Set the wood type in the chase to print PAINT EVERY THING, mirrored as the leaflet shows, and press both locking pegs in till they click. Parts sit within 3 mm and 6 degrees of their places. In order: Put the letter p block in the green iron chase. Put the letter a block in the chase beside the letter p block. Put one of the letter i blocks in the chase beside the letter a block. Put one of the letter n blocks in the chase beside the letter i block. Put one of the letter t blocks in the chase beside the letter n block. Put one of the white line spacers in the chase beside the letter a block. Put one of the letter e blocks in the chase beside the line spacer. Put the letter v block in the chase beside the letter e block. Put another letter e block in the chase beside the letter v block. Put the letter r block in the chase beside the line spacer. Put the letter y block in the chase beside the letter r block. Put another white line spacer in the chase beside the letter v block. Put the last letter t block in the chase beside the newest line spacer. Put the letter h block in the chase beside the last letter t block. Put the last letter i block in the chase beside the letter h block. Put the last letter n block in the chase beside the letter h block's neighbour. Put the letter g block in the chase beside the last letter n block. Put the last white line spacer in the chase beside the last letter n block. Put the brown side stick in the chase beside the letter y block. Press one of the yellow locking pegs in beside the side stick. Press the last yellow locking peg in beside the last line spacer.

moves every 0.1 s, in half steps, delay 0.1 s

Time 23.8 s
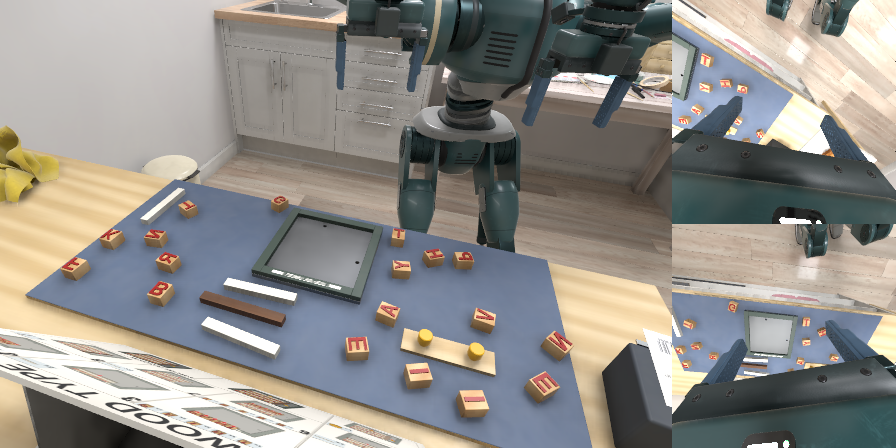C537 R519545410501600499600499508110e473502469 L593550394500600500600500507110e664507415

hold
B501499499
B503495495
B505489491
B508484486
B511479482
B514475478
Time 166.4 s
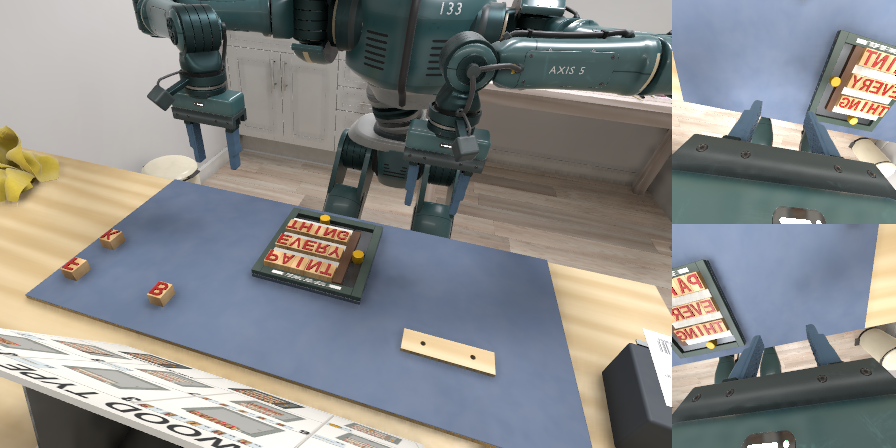C537 R450578398500600500403500526060e409529461 L542579373500600500404500527060e617521372

hold
hold
hold
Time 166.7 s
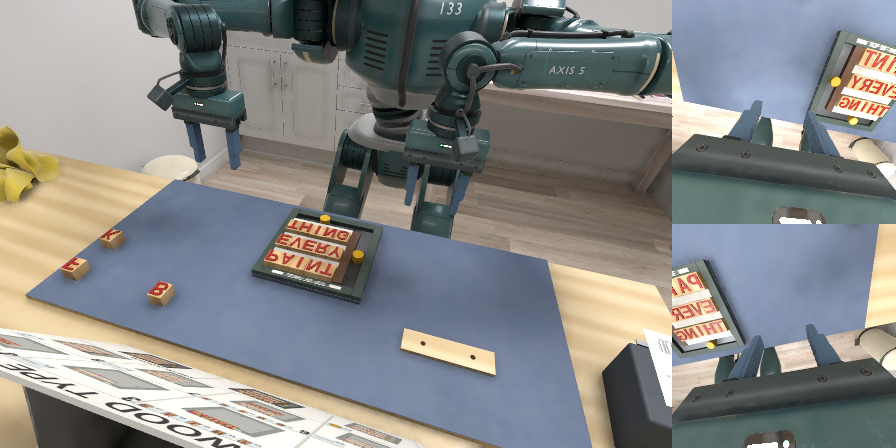C537 R450578398500600500403500526060e409529461 L542579373500600500404500527060e617521372

done
